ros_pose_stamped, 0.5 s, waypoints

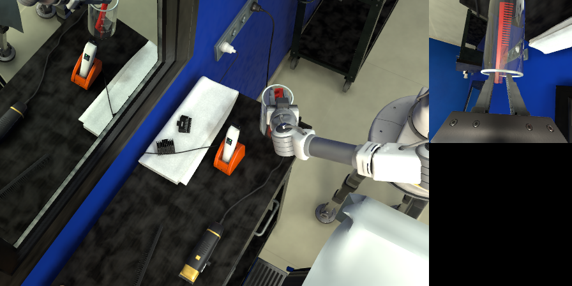R 429 157 180, 43 -75 -51, 87 50 0, 26. Camera 156 867 1321, 27 -38 -88, -86 -51 -5
pose: {position: {x: 0.4288, y: 0.1571, z: 0.1796}, orientation: {x: 0.435, y: 0.751, z: -0.248, w: 0.430}}
gripper: {position: 0.0259}

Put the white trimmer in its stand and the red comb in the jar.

pose: {position: {x: 0.4287, y: 0.1573, z: 0.1793}, orientation: {x: 0.435, y: 0.752, z: -0.248, w: 0.429}}
gripper: {position: 0.0439}
